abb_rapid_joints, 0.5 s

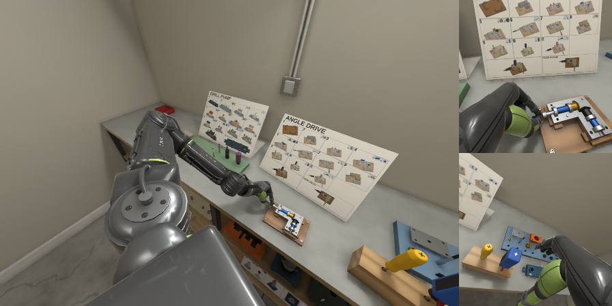R joints 92 51 -63 120 -109 99 -118, 457 -191 314, 0 0 -100, 100 0 0, 96, tips 15 -12 123, 21 106 124, 4 106 125, -13 107 122, -28 104 102. L joints 84 78 -127 127 -2 -36 137, 407 261 33, 21 -51 -83, -92 -38 0, 0, tips 15 -37 124, 17 -53 125, 7 -45 63, -10 -42 56, -22 -41 51. Torso joints 454. Base. Head 55 40. Camera 71 71 593, 44 63 -64, 82 -57 0
T_ROB_R: MoveAbsJ [91.9,51.3,-63.3,120.1,-109.3,98.8,-117.7], vmax, fine, tool0;
T_ROB_R: g_MoveTo 96.0;
T_ROB_R: Set_thumb [15.0,-12.0,123.1];
T_ROB_R: Set_index [21.1,105.7,124.2];
T_ROB_R: Set_middle [4.0,106.3,125.3];
T_ROB_R: Set_ring [-12.5,106.7,121.6];
T_ROB_R: Set_little [-28.1,104.4,102.2];
T_ROB_L: MoveAbsJ [83.6,78.4,-126.5,126.7,-2.2,-35.9,137.2], vmax, fine, tool0;
T_ROB_L: g_MoveTo 0.0;
T_ROB_L: Set_thumb [15.3,-37.4,123.7];
T_ROB_L: Set_index [16.5,-53.0,125.2];
T_ROB_L: Set_middle [6.6,-44.6,62.8];
T_ROB_L: Set_ring [-10.3,-41.6,56.3];
T_ROB_L: Set_little [-21.7,-41.1,51.3];
Set_torso [454.5];
Set_base [0.0,0.0,0.0];
Set_head [55.2,39.9];

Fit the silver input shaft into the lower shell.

T_ROB_R: Set_thumb [14.9,-12.0,123.1];
T_ROB_L: MoveAbsJ [83.0,76.2,-125.8,126.9,-1.9,-37.9,137.9], vmax, fine, tool0;
T_ROB_L: Set_thumb [18.3,-56.3,116.7];
T_ROB_L: Set_index [19.8,-36.0,117.9];
T_ROB_L: Set_middle [6.6,-45.0,62.3];
T_ROB_L: Set_ring [-10.1,-41.5,56.5];
T_ROB_L: Set_little [-21.1,-40.4,51.7];
Set_base [0.0,-0.1,0.0];
Set_head [55.1,39.9];
